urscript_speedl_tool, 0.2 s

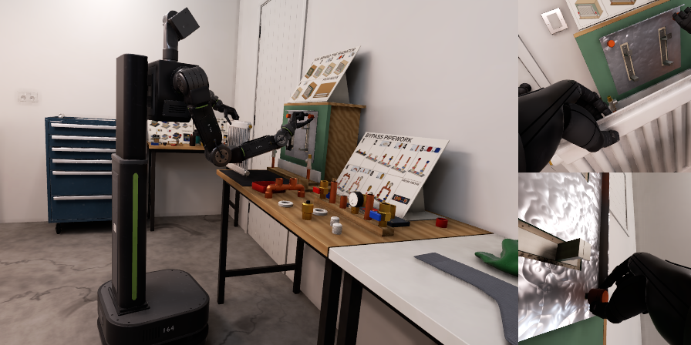R 236 -15 1636, 94 -35 2, -26 -64 72, 8, tips 14 26 104, 14 55 105, 6 38 52, -9 36 47, -18 35 43. L -140 36 1895, 35 89 -30, -91 24 -34, 18, tips 12 -24 105, 18 -55 105, 3 -53 105, -11 -52 102, -24 -52 92. Base. Camera 1078, 1 16 99, 100 -7 0

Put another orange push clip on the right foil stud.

speedl(in_tool([0.010, 0.002, 0.010, 0.00, 0.00, 0.00]), a=5) # right
rq_move(255) # right
set_thumb([0.000, 0.000, 0.000]) # right
set_index([0.000, 0.000, 0.000]) # right
set_middle([0.000, 0.000, 0.000]) # right
set_ring([0.000, 0.000, 0.000]) # right
set_little([0.000, 0.000, 0.000]) # right
speedl(in_tool([0.000, 0.000, 0.000, 0.00, 0.00, 0.00]), a=5) # left
rq_move(247) # left
set_thumb([0.000, 0.005, 0.005]) # left
set_index([0.000, 0.000, 0.000]) # left
set_middle([0.000, 0.000, 0.000]) # left
set_ring([0.000, 0.000, 0.000]) # left
set_little([0.000, 0.000, 0.000]) # left
set_base([0.000, 0.000, 0.00])
